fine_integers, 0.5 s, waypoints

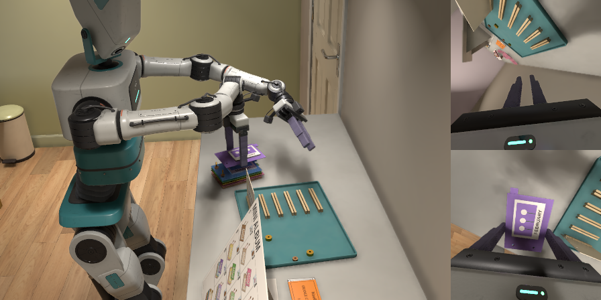R 448 77 907, 0 0 -100, 33 -94 0, 109. L 675 -31 987, 27 -88 -38, 61 46 -64, 22. Base. Camera 387 -1418 1761, 1 87 -49, 100 -5 -6
44761,7721,90670,30957,5336,-7,10930,67452,-3069,98694,5531,21448,-12676,2238,0,0,0

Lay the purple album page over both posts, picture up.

43474,7168,89976,30973,5312,0,10591,67463,-3053,98714,5491,21457,-12694,2238,1,6,5
